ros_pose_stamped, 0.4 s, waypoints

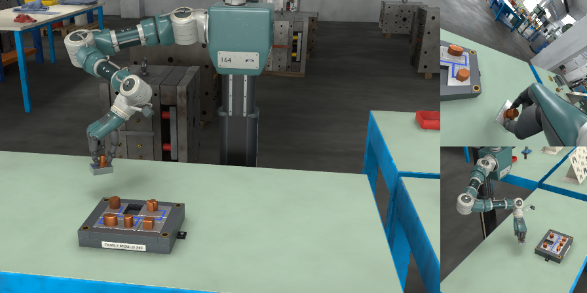R 462 -324 121, -1 -13 -99, 74 -66 8, 11, tips 18 28 124, 15 62 126, 7 45 63, -10 43 56, -22 42 51. Base. Camera 1720 230 698, -92 -15 -37, -17 99 1
pose: {position: {x: 0.4620, y: -0.3237, z: 0.1210}, orientation: {x: 0.912, y: 0.406, z: -0.031, w: 0.056}}
gripper: {position: 0.0109}
thumb: {thumb_x: 0.0178, thumb_y: 0.0280, thumb_z: 0.1245}
index: {index_x: 0.0152, index_y: 0.0625, index_z: 0.1262}
middle: {middle_x: 0.0069, middle_y: 0.0453, middle_z: 0.0628}
ring: {ring_x: -0.0102, ring_y: 0.0427, ring_z: 0.0561}
little: {little_x: -0.0220, little_y: 0.0416, little_z: 0.0510}
base: {forward: 0.0000, left: 0.0000, turn_left: 0.000}

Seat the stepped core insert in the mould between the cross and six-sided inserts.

pose: {position: {x: 0.5451, y: -0.2522, z: 0.1215}, orientation: {x: 0.801, y: 0.590, z: -0.024, w: 0.095}}
gripper: {position: 0.0000}
thumb: {thumb_x: 0.0170, thumb_y: 0.0510, thumb_z: 0.1165}
index: {index_x: 0.0196, index_y: 0.0382, index_z: 0.1168}
middle: {middle_x: 0.0068, middle_y: 0.0450, middle_z: 0.0629}
ring: {ring_x: -0.0104, ring_y: 0.0430, ring_z: 0.0560}
little: {little_x: -0.0215, little_y: 0.0414, little_z: 0.0513}
base: {forward: -0.0002, left: 0.0000, turn_left: 0.000}
